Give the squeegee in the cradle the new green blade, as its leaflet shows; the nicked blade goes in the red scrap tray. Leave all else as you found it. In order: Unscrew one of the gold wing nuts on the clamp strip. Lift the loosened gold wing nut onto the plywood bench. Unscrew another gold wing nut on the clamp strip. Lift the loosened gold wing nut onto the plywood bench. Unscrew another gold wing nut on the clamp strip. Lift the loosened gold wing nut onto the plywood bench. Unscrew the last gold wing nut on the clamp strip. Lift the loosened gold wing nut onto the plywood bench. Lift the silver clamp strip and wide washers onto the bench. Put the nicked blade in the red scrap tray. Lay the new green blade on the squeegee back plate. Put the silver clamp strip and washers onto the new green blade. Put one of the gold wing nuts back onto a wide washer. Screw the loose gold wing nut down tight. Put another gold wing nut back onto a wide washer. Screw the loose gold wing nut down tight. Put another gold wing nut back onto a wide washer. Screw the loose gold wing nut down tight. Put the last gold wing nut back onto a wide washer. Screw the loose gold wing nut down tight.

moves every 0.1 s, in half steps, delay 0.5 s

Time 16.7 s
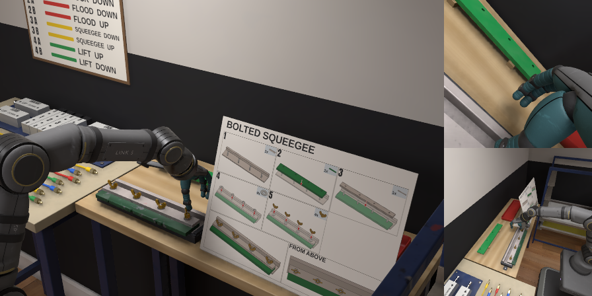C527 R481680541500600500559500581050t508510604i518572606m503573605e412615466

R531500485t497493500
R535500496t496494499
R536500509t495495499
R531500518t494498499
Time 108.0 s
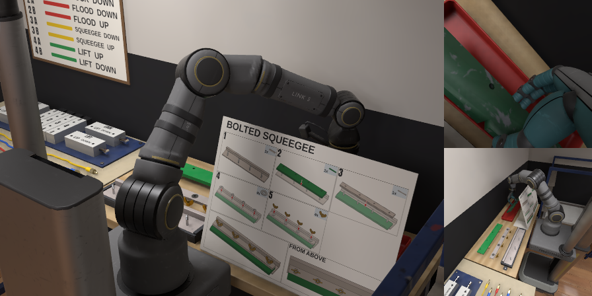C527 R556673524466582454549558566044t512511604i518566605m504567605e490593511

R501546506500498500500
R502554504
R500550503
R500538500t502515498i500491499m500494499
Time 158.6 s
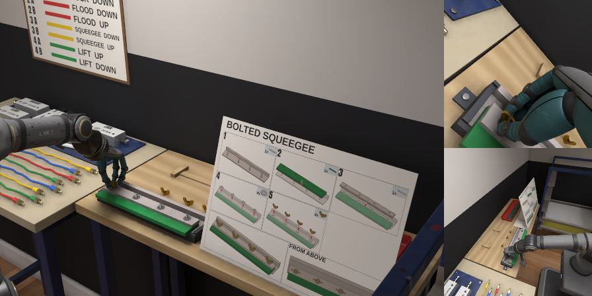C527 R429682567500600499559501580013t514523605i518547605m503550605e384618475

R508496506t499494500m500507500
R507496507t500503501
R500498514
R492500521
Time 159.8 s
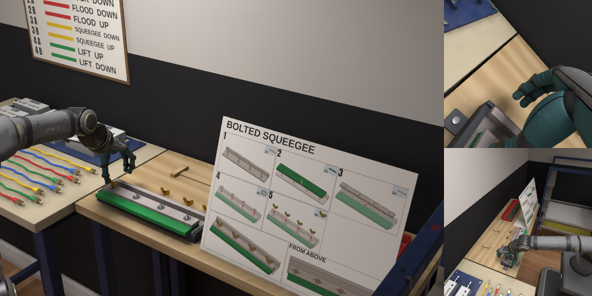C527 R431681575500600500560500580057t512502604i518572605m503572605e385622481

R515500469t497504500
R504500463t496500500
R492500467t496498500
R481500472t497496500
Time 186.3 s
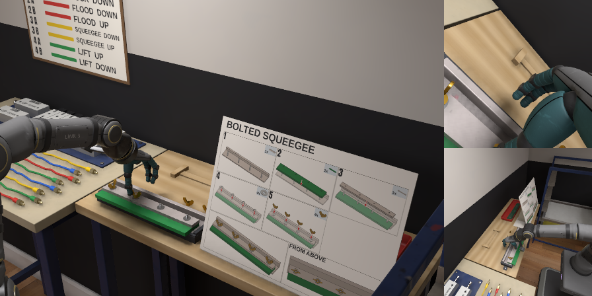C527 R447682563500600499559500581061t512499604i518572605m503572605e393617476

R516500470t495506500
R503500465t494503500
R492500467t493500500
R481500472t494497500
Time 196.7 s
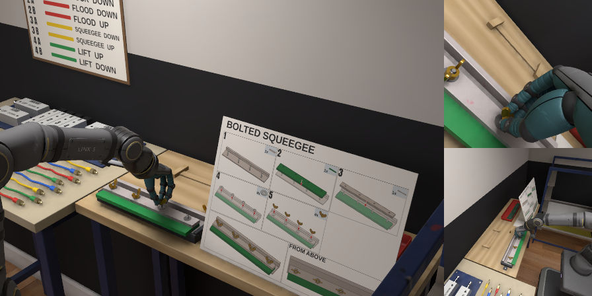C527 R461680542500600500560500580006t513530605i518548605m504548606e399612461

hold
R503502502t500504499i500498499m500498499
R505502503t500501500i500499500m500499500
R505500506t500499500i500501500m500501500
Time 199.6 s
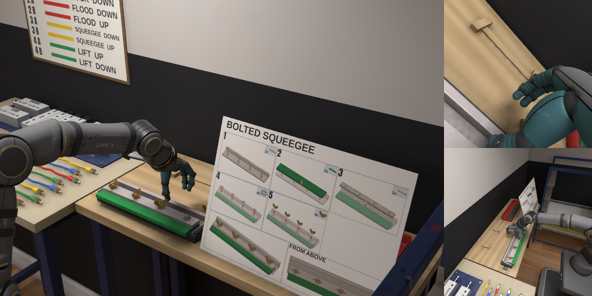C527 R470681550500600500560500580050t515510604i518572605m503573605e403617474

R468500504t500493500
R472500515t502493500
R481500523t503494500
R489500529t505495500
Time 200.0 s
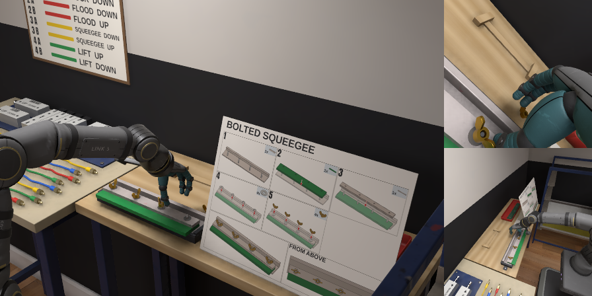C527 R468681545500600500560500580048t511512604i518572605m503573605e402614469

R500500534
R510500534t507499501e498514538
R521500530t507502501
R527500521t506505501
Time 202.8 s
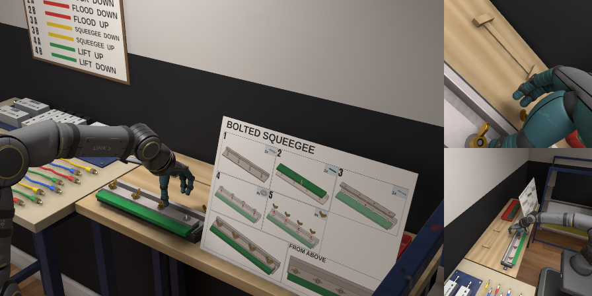C527 R469681547500600500559500580054t513506605i518572605m503573605e402615471

R488500531t503497500
R497500535t504498500
R510500534t505500500
R521500530t506503500
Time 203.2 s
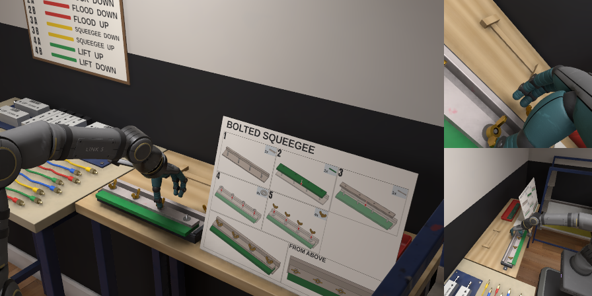C527 R464681545500600500559500580052t510508605i518572605m503573605e400613466

R529500521
R533500509t503507500
R534500497
R532500486t499507501
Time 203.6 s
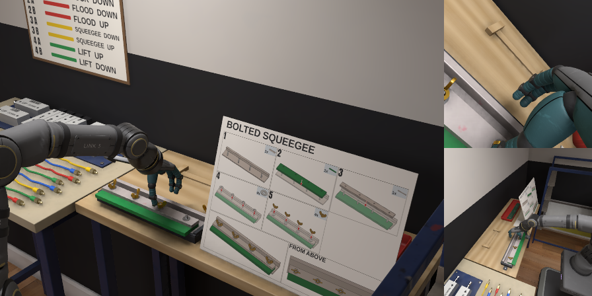C527 R462681549500600500559500580058t510502604i518572605m503573605e400614469

R523500477t497506501
R512500469t495504501
R502500467t494501500
R492500467t494499500
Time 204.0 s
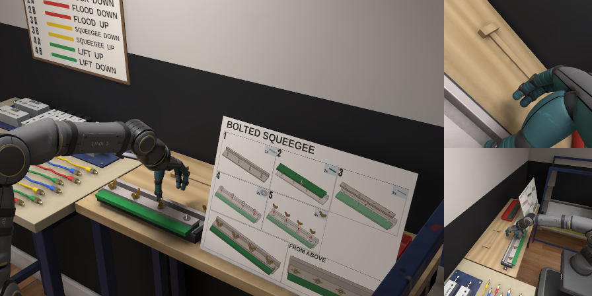C527 R467681553500600500560500580057t517503604i518572605m503573605e401616474

R481500472t495496499
R473500479t496495499
R469500492t498493499
R469500502t500493500
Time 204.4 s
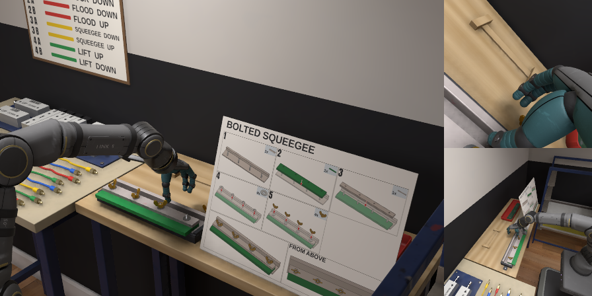C527 R470681549500600500560500580049t516511605i518572605m503573605e403616473

R472500515t502493500
R478500524t503494500
R488500531t504495500
R498500533t505497500
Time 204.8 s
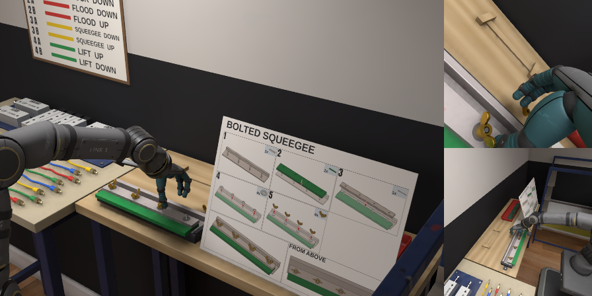C527 R467681544500600500560500580049t510511604i518572605m503573605e402614467

R511500533t506499501
R521500530t507501501e503518537
R529500521t506504501
R533500512t505507501
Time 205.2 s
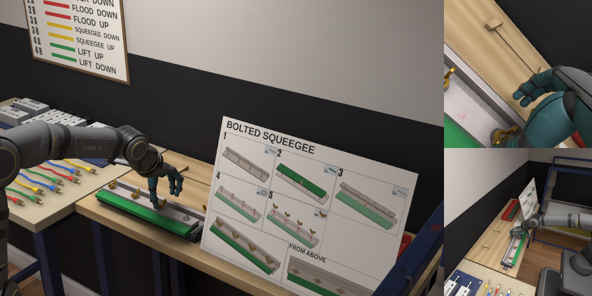C527 R463681547500600500559500580055t508505604i518572605m503573605e400613466

R534498497t502509501
R531500488t499510500
R523498477t497509500
R516500470t495507500
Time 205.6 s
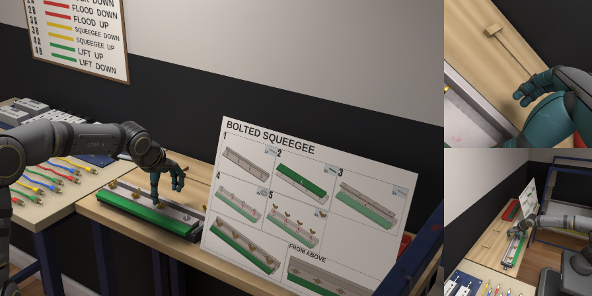C527 R464681552500600500559500580062t513498604i518572605m503573605e400615472

R504500466t494504500
R494500467t493501500
R484500471t493499500
R475500477t494496500
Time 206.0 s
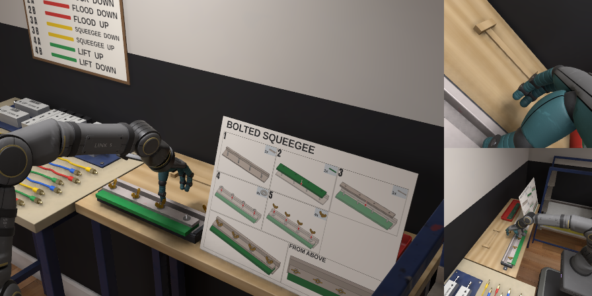C527 R469682551500600500560500580055t519505605i518572605m503573605e402617475

R471500489t496494500
R467500501t499492500
R472500515t501491500
R479500522t503492500
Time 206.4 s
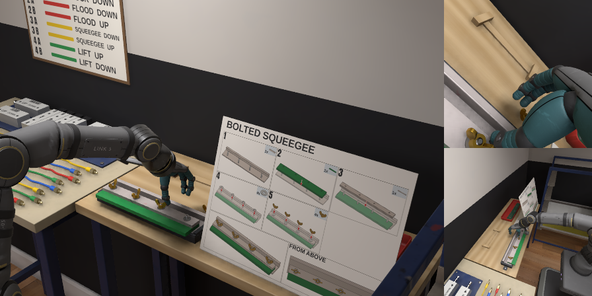C527 R469681546500600500560500580046t514513605i518572605m503573605e402615471

R493500520t504493500
R504500512t506496500
R508500506t507498500
Rt507500500
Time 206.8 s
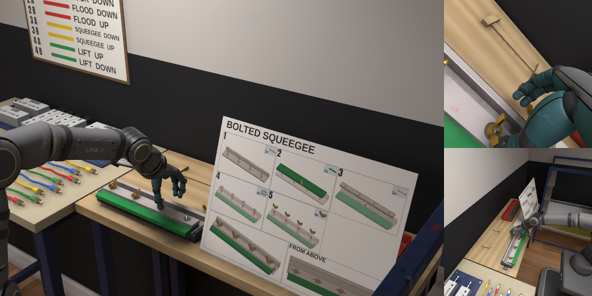C527 R464682545500600500559500580051t508509604i518572605m503573605e400613466

Rt506502500
Rt506504500
Rt505504500
Rt505505500
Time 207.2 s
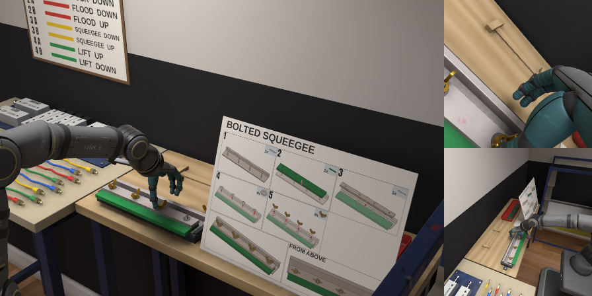C527 R463682547500600500559500581058t509502604i518572605m503573605e400614468

R501498506
R499498512t504505500
R500498514
R501498516t503505501
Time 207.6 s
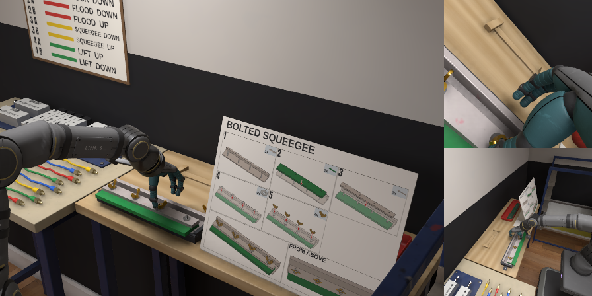C527 R463682547500600500559500580057t512503604i518572605m503573605e400614468

R506498516
R508500516t502506501
R511500513
R513500509t501507500
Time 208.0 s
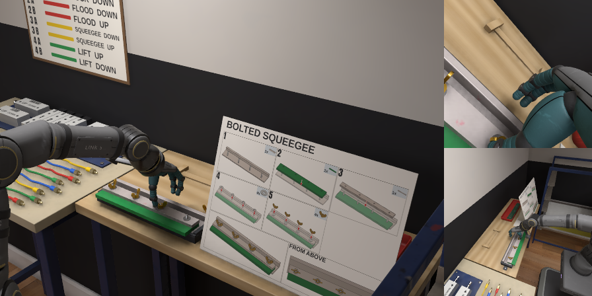C527 R463682548500600500559500580056t513504604i518572605m503573605e400614468

R515498506t500507500
R518498506
R518498503t498507500
R517498500t497507500
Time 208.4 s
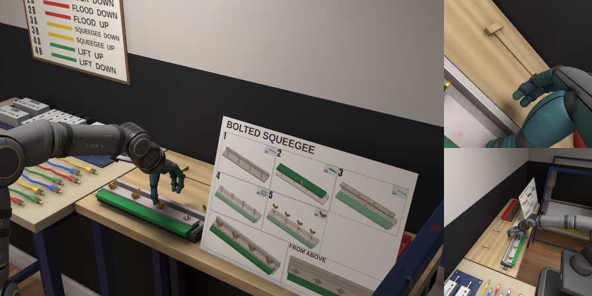C527 R464682550500600500559500581056t515504605i518572605m503573605e400615471

R517498497t496508500
R519498494t495508500
R519500491t493508500
R517500490
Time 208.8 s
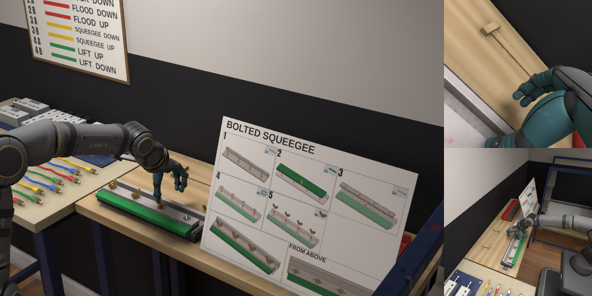C527 R466682551500600500559500580055t517505605i518572605m503573605e401616472

R502500501500500500500t490508499
Rt489507499
Rt488506499
R506498499
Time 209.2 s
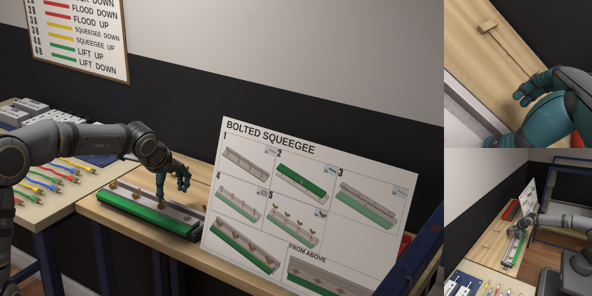C527 R467682551500600500560500580054t518506605i518572605m503573605e402616473

Rt491503499
Rt492502499
R506498499t492501499
R500498500t492501499
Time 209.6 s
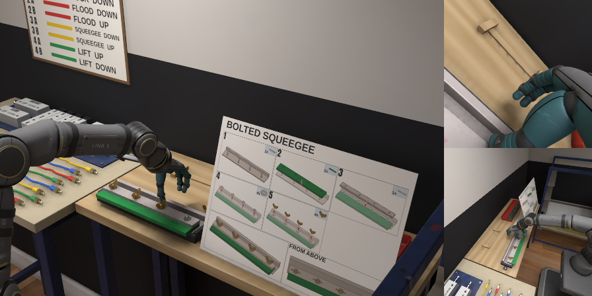C527 R467682551499600500560501580050t514510605i518572605m503573605e402616473

R496496499t492501499
R491494496t493500499
R492486494
R496472495t497498500
R515462496500498500500t503505501i500495500m500495500
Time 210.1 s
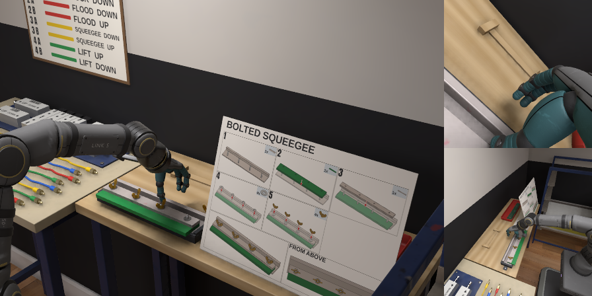C527 R466682551500600500560500580051t512509604i518572605m503573605e402616473

R547464496t504511501i500490500m500489500
R578474494t505511500i500488500m500488500
R601488493t503504500i500490500m500490500
R603504493t502503500
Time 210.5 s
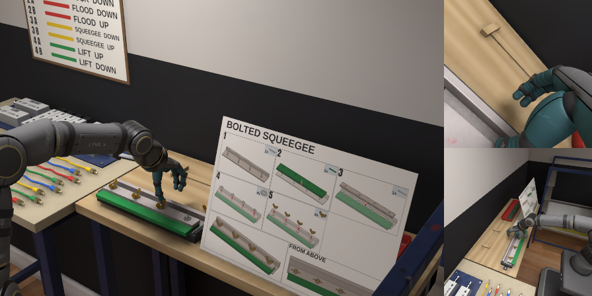C527 R465680551500600500560500580050t508510604i518572605m503573605e401615472

R591530493t501502500i500499500m500499500
R565548495t501507499i500497499m500499499
R537556497t500500499i500499500m500499500
R513546499t500499500
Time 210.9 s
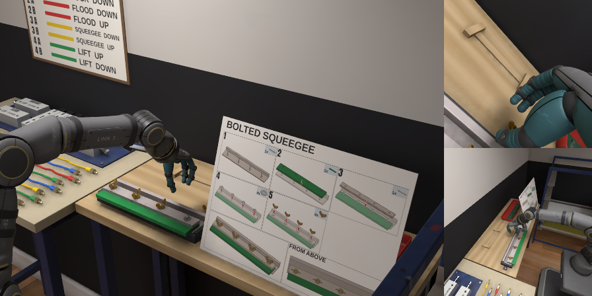C527 R474675550500600500559500581030t512519605i518562605m503562605e404616473

R501526498
hold
hold
hold
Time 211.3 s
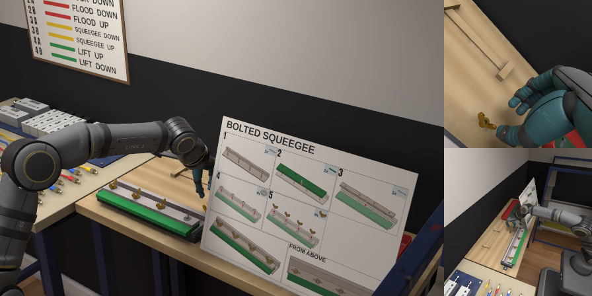C527 R489680549500600500559501581023t513523604i518558605m504558605e413622479

R496516509500506500500
R491532516500510500500
R490542515500510500500
R494540508
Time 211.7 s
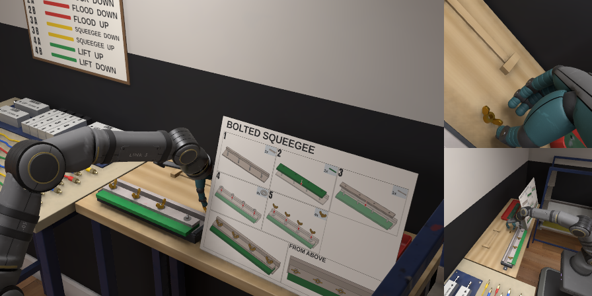C527 R489685549500600500559500581024t513521604i518558605m504558605e415623480

R499528502
hold
hold
R500500500t500502500i500497500m500497500
Rt500505500i500495500m500495500
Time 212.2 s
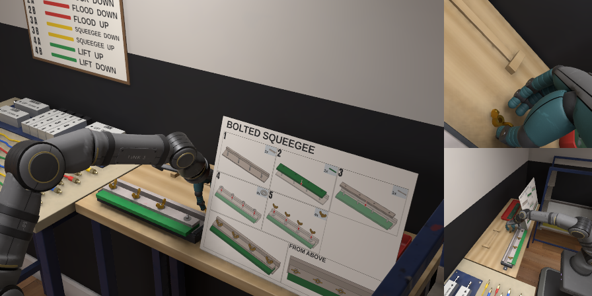C527 R488689551500600500563500578024t513521604i518558605m504558605e414625482

Ri500494500m500495500
Rt500504500i500494500m500495500
Rt500504500i500494500m500495500
Rt500504500i500494500m500495500
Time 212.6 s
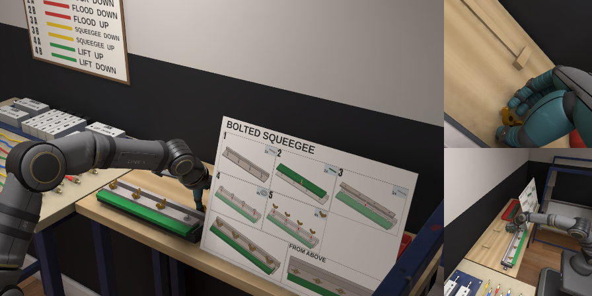C527 R488693551500600500563500577024t513521604i518558605m504558605e414625483

Rt500504500i500493500m500494500
Rt500504500i500493499m500494499
Rt500502499i500496498m500499499
Rt500507498i499496498m500499499
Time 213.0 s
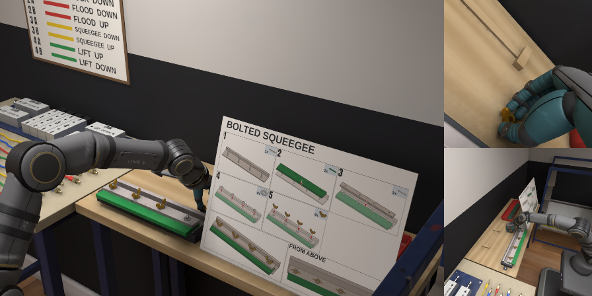C527 R488693551500600500563500577013t513526604i518552606m504551606e414625483

Rt500508497m500499499
Rt500506498i500498499m500499499
hold
Rt501504499
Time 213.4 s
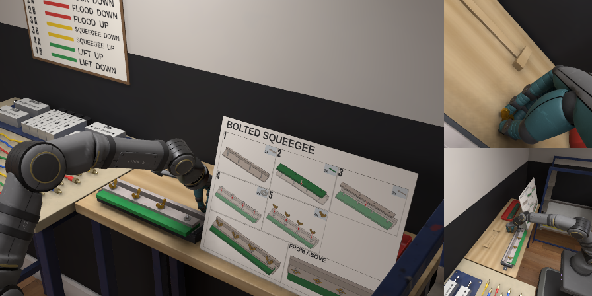C527 R488693551500600500563500577006t513527605i518546606m503546606e414625483

hold
hold
R501482498
R500460497
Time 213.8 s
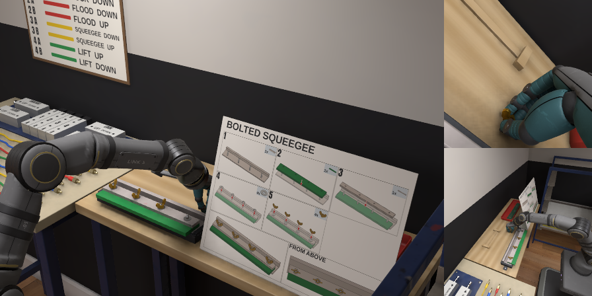C527 R488693551500600500563500577006t513528604i518546605m503548605e414625483

R494432488
R487420474500498500500
R474428447500496500500
R464450423500496500500
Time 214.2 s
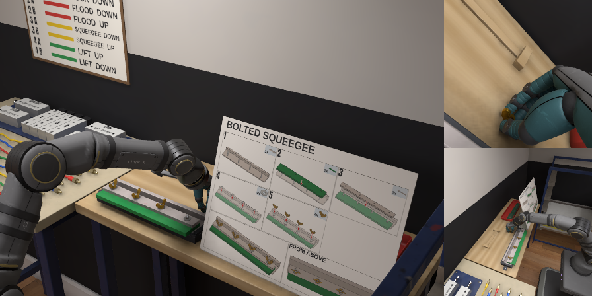C527 R488692551500600500563500577006t513528604i518547605m503548605e414625483

R455476411500494500500t500505499i499497499m500498499
R458492414t501506498i499496499
R469508436499496502500t501507498m500497499
R481518462
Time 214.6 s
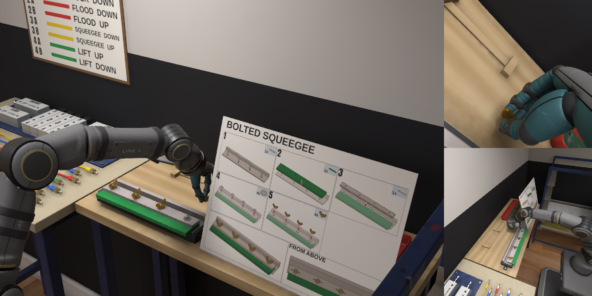C527 R486681548500600500563500578006t513528604i518547605m503548605e412622480

R492518484i500495498
Rt500504499i500496499m501498499
hold
Ri499497499
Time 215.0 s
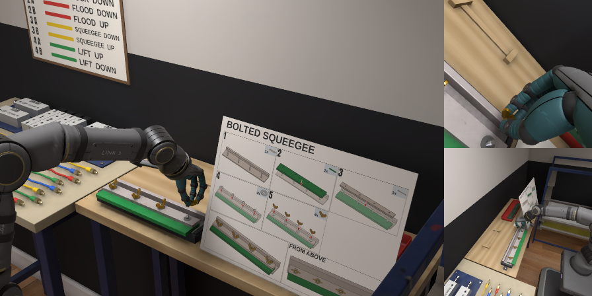C527 R479677533501600501560499580006t513529604i518547606m503548605e406613465

hold
hold
R503500500
R503502500
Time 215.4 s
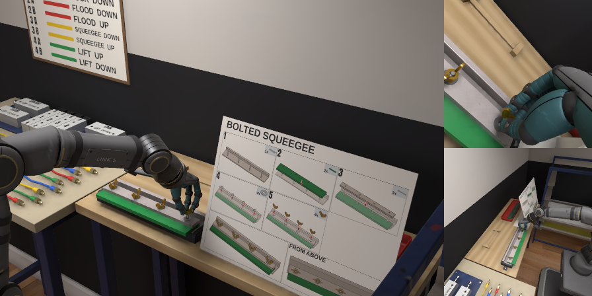C527 R477679530500600500560500580006t513529604i518546606m503548605e404612460

R503506500
R500510500
R500510500
R500510500
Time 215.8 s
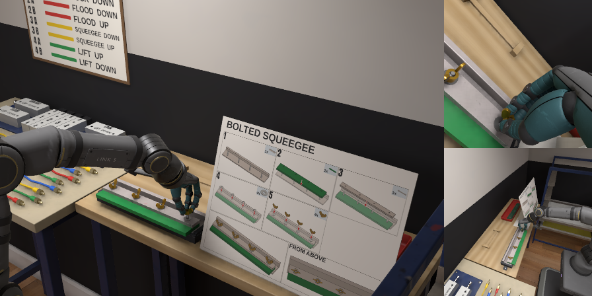C527 R477679530500600500560500580006t513528604i517547606m504548605e404612460

R503508500
R503506500
R501504498
hold
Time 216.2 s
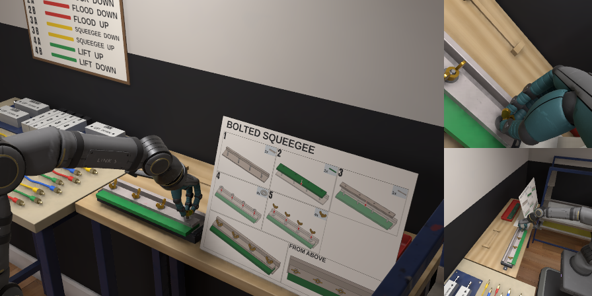C527 R477680530500600500560500580006t513528604i517547606m504548605e404612461

R500502500t500506499
Rt500507498i500495498
hold
Rt500505499i500497499
